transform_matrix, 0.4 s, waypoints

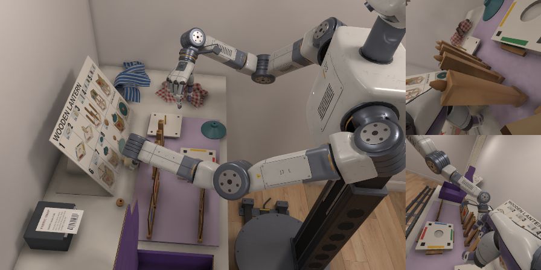R 513 -182 204, -11 35 -93, 42 86 28, 35, tips 15 12 125, 15 81 126, 6 44 75, -10 40 66, -21 39 60. L 671 -39 29, 32 -2 -95, 14 99 3, 28, tips 15 -17 124, 15 -77 126, 6 -44 75, -10 -40 66, -22 -39 60. Base. Camera 477 733 997, -3 -69 -72, -100 -4 8
right matrix: -0.900 0.423 -0.105 0.513 0.364 0.862 0.352 -0.182 0.239 0.278 -0.930 0.204; gripper: 0.035; thumb: 0.015 0.012 0.125; index: 0.015 0.081 0.126; middle: 0.006 0.044 0.075; ring: -0.010 0.040 0.066; little: -0.021 0.039 0.060
left matrix: -0.935 0.141 0.325 0.671 0.144 0.989 -0.015 -0.039 -0.324 0.032 -0.946 0.029; gripper: 0.028; thumb: 0.015 -0.017 0.124; index: 0.015 -0.077 0.126; middle: 0.006 -0.044 0.075; ring: -0.010 -0.040 0.066; little: -0.022 -0.039 0.060
base: 0.000 0.000 0.000

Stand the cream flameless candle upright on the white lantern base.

right matrix: -0.900 0.423 -0.105 0.513 0.364 0.863 0.351 -0.182 0.239 0.278 -0.930 0.204; index: 0.014 0.081 0.125; ring: -0.010 0.041 0.066
left matrix: -0.935 0.142 0.325 0.670 0.145 0.989 -0.015 -0.039 -0.324 0.033 -0.945 0.021; gripper: 0.006; thumb: 0.015 -0.024 0.125; index: 0.015 -0.067 0.126; ring: -0.010 -0.040 0.067; little: -0.021 -0.040 0.059
